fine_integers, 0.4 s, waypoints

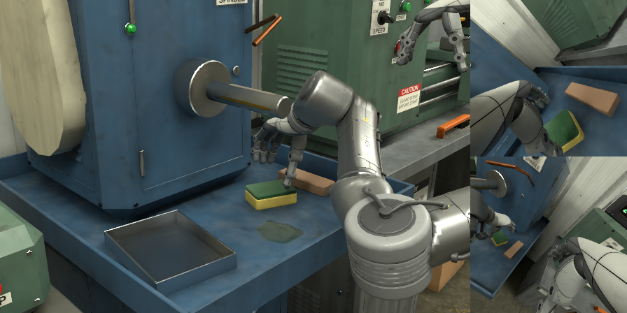R 478 85 289, 0 0 -100, 100 0 0, 104, tips 9 -10 133, 25 112 135, 7 113 135, -11 113 131. L 667 321 71, 19 7 -98, -92 36 -16, 85, tips 10 -1 134, 25 -102 135, 6 -101 135, -11 -103 131. Camera 3 1096 483, 67 -65 -35, -70 -72 0
47753,8482,28949,22201,22182,4,10370,876,-995,13308,2491,11223,13493,654,11267,13535,-1140,11306,13135,66678,32062,7121,-16719,24190,-773,8465,1042,-63,13384,2453,-10175,13547,634,-10120,13522,-1124,-10271,13115

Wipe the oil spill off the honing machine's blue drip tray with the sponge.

47763,8485,28952,22210,22195,3,10370,877,-993,13308,2491,11221,13493,655,11266,13535,-1140,11305,13136,66786,32061,6377,-16720,24187,-768,8445,1042,-163,13384,2460,-10188,13549,636,-10044,13522,-1124,-9971,13115
